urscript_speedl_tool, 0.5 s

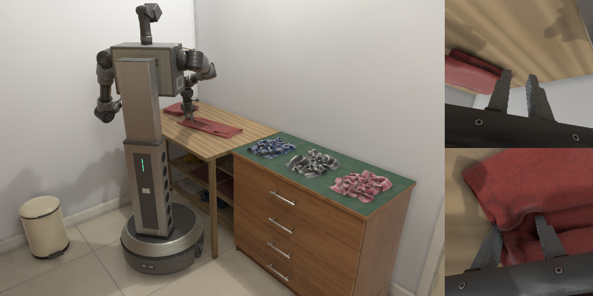R -262 876 2446, 2 100 3, 77 0 -64, 44. L -531 774 2455, 12 81 58, -98 0 20, 22. Base. Camera 1670, -1 41 91, 100 2 0

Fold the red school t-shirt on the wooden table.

speedl(in_tool([0.000, 0.012, 0.000, 0.01, 0.00, 0.00]), a=5) # right
rq_move(184) # right
speedl(in_tool([0.000, 0.000, 0.000, 0.00, 0.00, 0.00]), a=5) # left
rq_move(205) # left
set_base([0.000, 0.000, 0.000])
